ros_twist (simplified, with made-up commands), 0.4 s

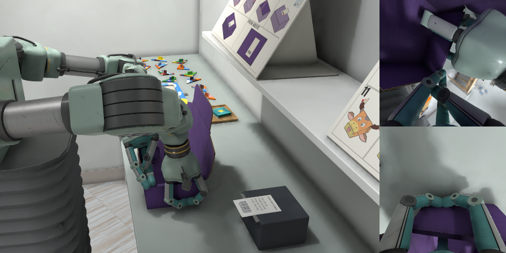R 500 -96 768, 14 -1 -99, -87 47 -13, 5, tips 0 -7 131, 6 2 131, -15 9 132. L 417 -84 841, 20 -68 -71, 79 -32 53, 20, tips 0 -34 129, -3 -2 150, -14 -9 155. Base. Camera 388 -908 1386, 13 89 -44, 99 -14 1

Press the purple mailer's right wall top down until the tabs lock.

right_twist: {linear: {x: 0.001, y: 0.000, z: 0.005}, angular: {x: 0.00, y: 0.00, z: 0.00}}
right_gripper: {position: 0.000}
right_thumb: {thumb_x: 0.000, thumb_y: 0.017, thumb_z: -0.015}
right_index: {index_x: -0.021, index_y: -0.011, index_z: -0.024}
right_middle: {middle_x: 0.023, middle_y: -0.013, middle_z: -0.020}
left_twist: {linear: {x: -0.001, y: -0.005, z: 0.026}, angular: {x: 0.00, y: 0.00, z: 0.00}}
left_gripper: {position: 0.058}
left_thumb: {thumb_x: 0.000, thumb_y: 0.000, thumb_z: 0.000}
left_index: {index_x: 0.000, index_y: -0.003, index_z: 0.000}
left_middle: {middle_x: -0.003, middle_y: 0.002, middle_z: 0.002}
cmd_vel: {linear: {x: 0.000, y: 0.000}, angular: {z: 0.000}}
